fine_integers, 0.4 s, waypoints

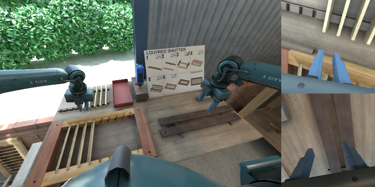R 399 -384 106, 0 0 -100, -100 -8 0, 60. L 495 232 66, -2 17 -98, 7 -98 -18, 20. Base. Head -9 43. Camera 111 -12 495, 72 -11 -68, -15 -99 0
39877,-38406,10617,23064,-21318,-83,5956,49488,23172,6572,-29634,-1140,230,1990,0,0,0,-1517,7509

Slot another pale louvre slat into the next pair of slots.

39877,-38412,10613,23062,-21316,-87,5956,57640,26372,5550,-31302,-1260,6,1990,-16,3,2,-1522,7504
